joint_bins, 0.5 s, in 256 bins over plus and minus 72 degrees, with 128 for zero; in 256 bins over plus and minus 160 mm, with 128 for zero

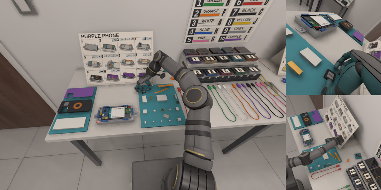R joints -156 -64 -121 53 -14 86 -75, 535 104 10, -21 -4 -98, -9 100 -3, 20, tips 14 17 90, 14 62 91, 5 36 63. Torso joints 385. Base. Head -5 48. Camera 19 152 555, 67 -6 -74, -9 -100 0

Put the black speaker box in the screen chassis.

128 128 128 128 128 128 128 39 128 132 128 128 124 128 128 128 128 128 128 128 128 128 128
